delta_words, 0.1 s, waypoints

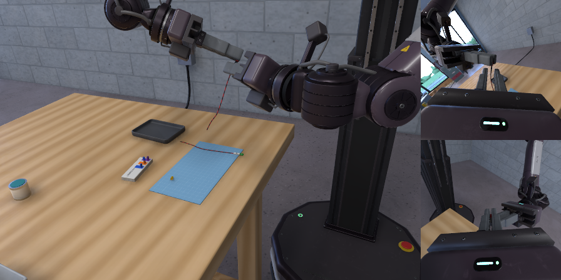R 35 155 611, 90 41 -11, 6 -39 -92, 4. L 32 182 592, -55 4 83, 67 62 41, 14. Camera 390, -3 48 88, 100 7 0

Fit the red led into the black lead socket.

R right 0 open 1 L right 2 near 2 tipaway 0
